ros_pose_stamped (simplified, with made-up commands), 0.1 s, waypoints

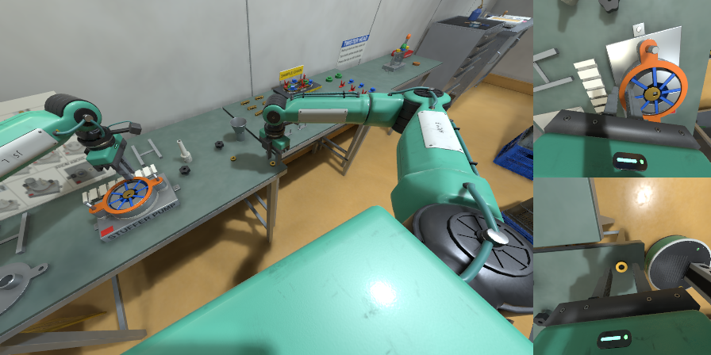R 553 -300 31, 0 0 -100, -97 -24 0, 38. L 657 169 97, 1 0 -100, -97 25 -1, 15. Base. Camera 124 -37 522, 56 -31 -77, -48 -88 0
right_pose: {position: {x: 0.5532, y: -0.2998, z: 0.0311}, orientation: {x: -0.786, y: 0.618, z: -0.002, w: 0.001}}
right_gripper: {position: 0.0379}
left_pose: {position: {x: 0.6568, y: 0.1693, z: 0.0970}, orientation: {x: -0.611, y: 0.791, z: -0.001, w: 0.005}}
left_gripper: {position: 0.0155}
base: {forward: 0.0000, left: 0.0000, turn_left: 0.000}

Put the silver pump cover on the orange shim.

right_pose: {position: {x: 0.5537, y: -0.2998, z: 0.0318}, orientation: {x: -0.784, y: 0.620, z: 0.001, w: 0.000}}
left_pose: {position: {x: 0.6568, y: 0.1688, z: 0.1252}, orientation: {x: -0.635, y: 0.773, z: 0.002, w: 0.003}}
left_gripper: {position: 0.0145}
base: {forward: -0.0009, left: 0.0005, turn_left: 0.000}
